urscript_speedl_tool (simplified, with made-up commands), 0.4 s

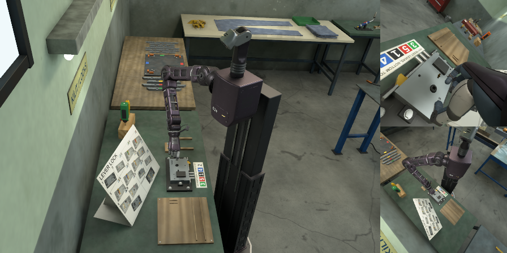R 9 1196 1391, -1 100 0, 13 0 -99, 24, tips 14 14 91, 13 65 92, 5 37 62, -8 34 55, -18 33 50. Base. Camera 1270, 4 58 81, 100 -7 0

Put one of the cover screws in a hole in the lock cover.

speedl(in_tool([0.004, -0.206, 0.008, 0.00, 0.01, -0.05]), a=5)
rq_move(201)
set_thumb([0.000, 0.000, 0.000])
set_index([0.002, -0.008, 0.000])
set_middle([0.000, 0.000, 0.000])
set_ring([0.000, 0.000, 0.000])
set_little([0.000, 0.000, 0.000])
set_base([0.000, 0.000, 0.000])
